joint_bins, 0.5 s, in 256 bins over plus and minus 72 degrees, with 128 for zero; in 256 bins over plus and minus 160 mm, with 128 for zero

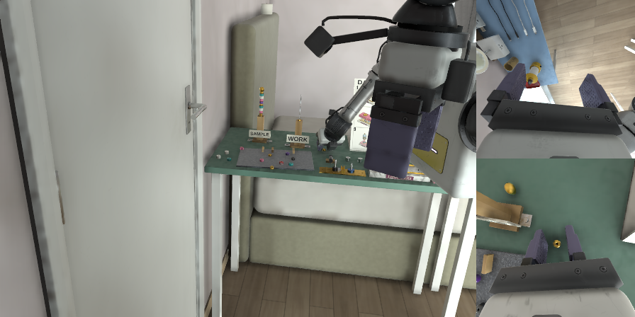R joints 73 117 -133 103 9 -45 -46, 58 -773 23, 5 -71 -70, -100 -7 0, 34. L joints 10 116 11 118 -58 93 -10, 342 432 451, 6 0 -100, -63 -78 -4, 94. Torso joints 541. Camera 544 833 598, -8 -93 -36, -100 8 2

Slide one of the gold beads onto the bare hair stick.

128 128 128 128 128 128 128 3 128 128 128 128 128 128 128 255 128
